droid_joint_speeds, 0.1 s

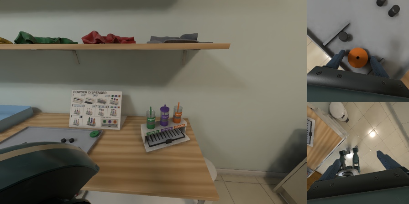R joints 155 38 -125 82 -45 108 -144, 404 -255 497, 0 0 -100, 0 -100 0, 110. L joints 65 133 -120 106 -118 20 59, 54 672 25, 19 38 -91, 89 -46 0, 78. Torso joints 416. Base. Head 34 27. Camera 105 51 554, 74 50 -45, 56 -83 0

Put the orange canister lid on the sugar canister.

[0.00, 0.00, 0.00, 0.00, 0.00, 0.00, 0.00, 0.00, -0.01, 0.00, 0.01, 0.01, 0.01, 0.00, -0.01, 0.54, 0.000, 0.000, 0.000, 0.00, 0.00, 0.00]
